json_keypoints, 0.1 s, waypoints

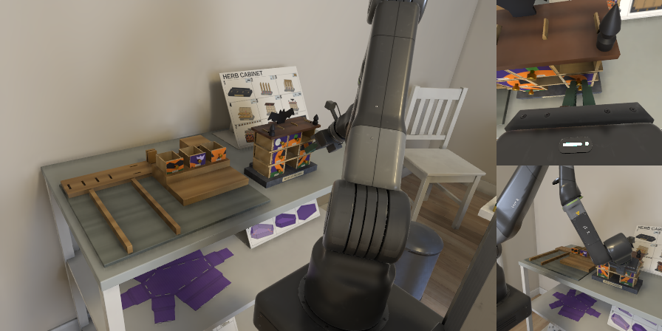R 496 -387 96, 71 0 -71, -1 -100 -1, 10. Base. Camera -162 448 547, 68 -58 -45, -62 -78 7
{"arm": {"points": [411.6, -386.9, 180.8, 496.6, -372.0, 96.1, 496.3, -402.1, 95.8]}, "base": [0.0, 0.0, 0.000]}

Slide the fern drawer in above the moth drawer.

{"arm": {"points": [411.3, -386.1, 180.3, 496.9, -364.0, 96.0, 496.3, -410.1, 95.9]}, "base": [-0.4, -0.2, 0.001]}
